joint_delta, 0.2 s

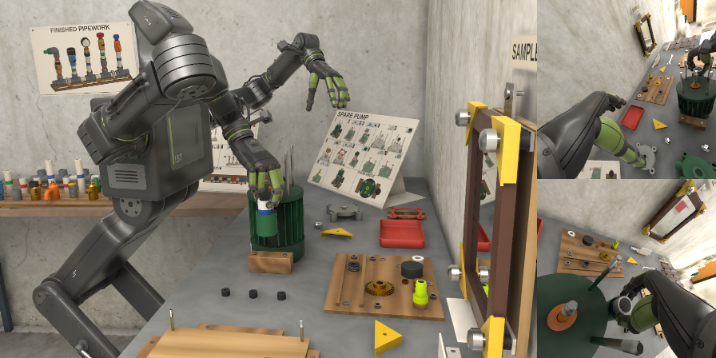R joints 119 23 -106 137 81 -97 138, 344 -95 178, 0 -2 -100, 88 -47 1, 28, tips 15 24 124, 24 67 125, 6 67 125, -10 43 56, -22 42 51. L joints 122 86 -87 114 119 -75 4, 372 298 339, 0 -25 -97, -82 55 -14, 96, tips 15 12 123, 21 -106 124, 4 -106 125, -13 -107 122, -28 -104 102. Torso joints 325. Base. Camera 724 -1034 487, -36 90 -25, 93 36 -5

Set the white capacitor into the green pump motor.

R485493487503479503514485t501514497i499493498m500493497r500500500l501500500 B500500500
